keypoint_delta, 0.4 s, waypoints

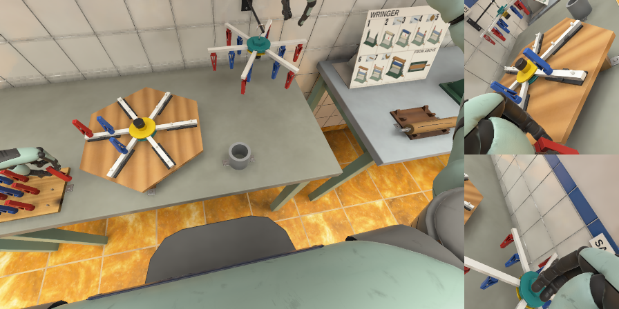R 157 236 513, 0 100 0, -71 0 70, 26, tips 13 20 105, 18 59 105, 3 59 105. L -465 456 195, 1 100 1, -66 1 -75, 1, tips 13 -30 104, 13 -49 105, 6 -37 54. Base. Camera 588, 2 88 48, 100 -2 0

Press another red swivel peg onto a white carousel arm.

R501500500497500504503500497t500500500i500500500m500500500 L533488505500500507501500493t501487496i502512495m500500500 B500500500
